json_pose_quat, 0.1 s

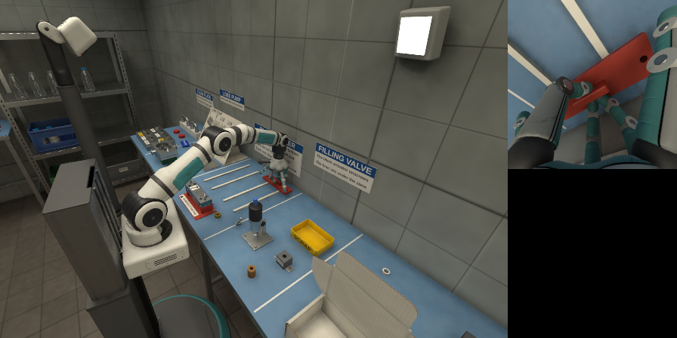R 734 231 35, -1 0 -100, 99 13 -1, 9, tips 0 -13 145, 108 -35 134, 6 10 146, -6 10 146, -108 -35 133. Base. Camera 109 -734 786, 38 77 -51, 90 -45 0
{"arm": {"position": [0.734, 0.231, 0.035], "rotation": [0.003, -0.658, -0.753, 0.002], "gripper": 0.009, "thumb": [0.000, -0.013, 0.145], "index": [0.108, -0.035, 0.134], "middle": [0.006, 0.010, 0.146], "ring": [-0.006, 0.010, 0.146], "little": [-0.108, -0.035, 0.133]}, "base": [0.000, 0.000, 0.000]}

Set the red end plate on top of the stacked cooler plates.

{"arm": {"position": [0.734, 0.231, 0.037], "gripper": 0.010, "thumb": [0.000, 0.014, 0.125], "index": [0.102, -0.033, 0.139], "middle": [-0.007, -0.011, 0.128], "ring": [0.007, -0.010, 0.128], "little": [-0.102, -0.033, 0.138]}}
